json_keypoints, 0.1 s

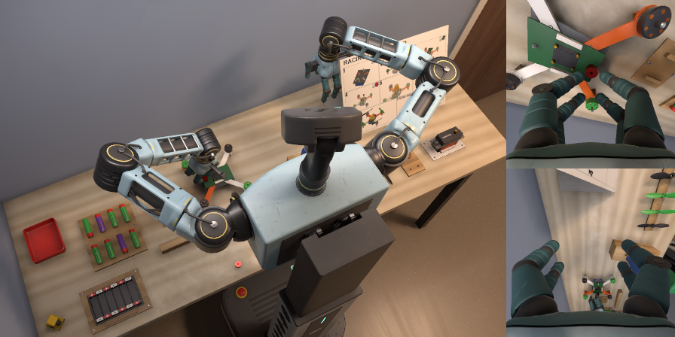R 424 -281 269, 0 0 -100, -100 1 0, 85, tips 19 -51 131, 19 50 131, -19 51 131, -19 -50 131. L 404 145 70, 16 7 -99, -38 92 1, 20, tips 18 20 132, 19 -16 131, -19 -16 131, -19 15 131. Base. Camera -325 367 1477, 42 -24 -88, -45 -89 3
{"right": {"points": [424.2, -281.6, 389.0, 476.7, -281.7, 269.0, 371.4, -280.8, 269.1], "thumb": [18.6, -51.1, 131.0], "index": [18.6, 50.5, 131.2], "middle": [-18.6, 50.6, 131.4], "ring": [-18.6, -50.4, 131.2]}, "left": {"points": [385.3, 136.2, 188.2, 396.4, 163.2, 70.1, 411.6, 126.6, 69.8], "thumb": [18.5, 19.9, 131.9], "index": [18.6, -16.1, 130.7], "middle": [-18.6, -15.6, 131.0], "ring": [-18.6, 15.4, 131.0]}, "base": [0.0, 0.0, 0.000]}

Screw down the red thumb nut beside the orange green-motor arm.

{"right": {"points": [423.6, -281.6, 389.1, 476.0, -281.6, 269.0, 370.8, -280.8, 269.2], "thumb": [18.6, -50.9, 131.1], "index": [18.6, 51.3, 131.1], "middle": [-18.6, 50.4, 131.4], "ring": [-18.6, -50.6, 131.2]}, "left": {"points": [384.3, 136.7, 192.4, 393.7, 162.9, 74.3, 411.4, 130.2, 74.3], "thumb": [18.4, 16.5, 130.8], "index": [18.6, -17.1, 130.8], "middle": [-18.6, -16.3, 131.0], "ring": [-18.6, 16.1, 131.1]}}
